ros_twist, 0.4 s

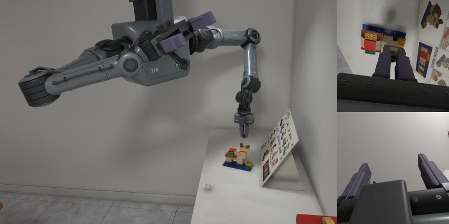R 583 -264 808, 97 -3 23, 6 -93 -36, 94. L 182 399 185, 0 0 -100, 92 38 0, 14. Base. Camera 1076 -701 848, -78 53 -34, 59 80 -10

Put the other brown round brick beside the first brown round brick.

right_twist: {linear: {x: 0.000, y: 0.000, z: 0.000}, angular: {x: 0.00, y: 0.00, z: 0.00}}
right_gripper: {position: 0.094}
left_twist: {linear: {x: 0.008, y: -0.039, z: -0.020}, angular: {x: 0.00, y: 0.00, z: -0.03}}
left_gripper: {position: 0.000}
cmd_vel: {linear: {x: 0.000, y: 0.000}, angular: {z: 0.000}}
